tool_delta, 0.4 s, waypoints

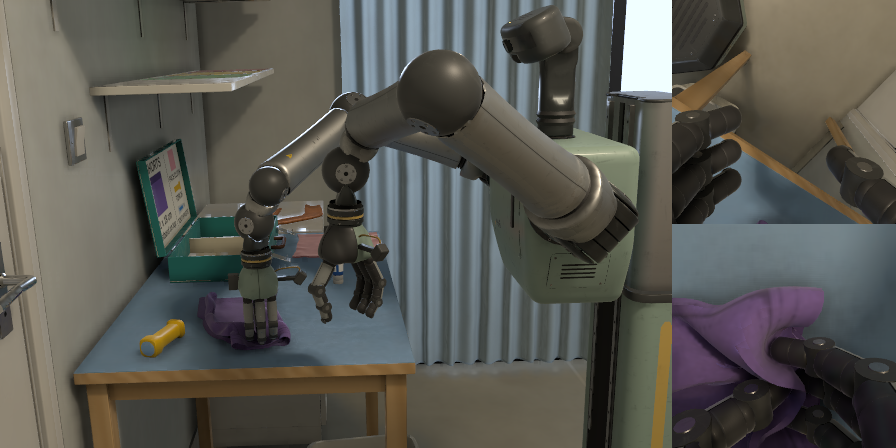R -166 551 1320, 0 100 -1, 16 -1 -99, 0, tips 0 -4 141, 23 2 142, 0 14 146, -23 0 142. L 2 419 1110, -3 100 0, -82 -3 -57, 54, tips 0 37 145, 23 -35 147, 0 -35 147, -23 -35 147. Base. Camera 1352, -1 24 97, 100 3 0

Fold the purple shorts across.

R501499499500501500500t500521487i500494498m500480492r500495498 L500500500500500501499t500500500i500500500m500500500r500500500 B500500500
